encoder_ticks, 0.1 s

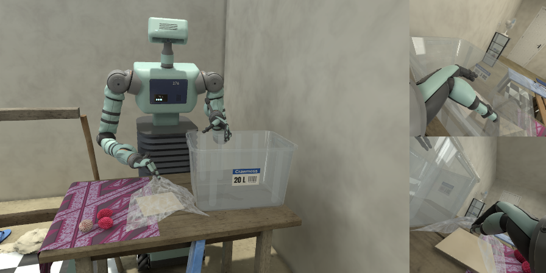R joints 7 16 -16 109 49 -20 -7, 498 -97 681, 49 54 -69, 76 13 64, 0, tips 11 36 105, 14 43 105, 5 38 53. L joints 13 13 -16 144 17 -91 127, 479 141 841, 62 -65 -44, -66 -74 15, 81, tips 13 10 103, 18 -89 104, 3 -89 105. Torso joints 134. Camera 1529 -192 1109, -93 26 -24, 26 97 2
2123,2235,1866,3290,2609,1823,1970,0,11,36,105,14,43,105,5,38,53,2197,2192,1869,3687,2247,1010,3488,81,13,10,103,18,-89,104,3,-89,105,134

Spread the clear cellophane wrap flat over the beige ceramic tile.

2113,2263,1820,3244,2611,1928,1920,0,14,49,100,17,30,100,5,38,53,2197,2192,1869,3687,2247,1011,3488,81,13,10,103,18,-89,104,3,-89,105,134
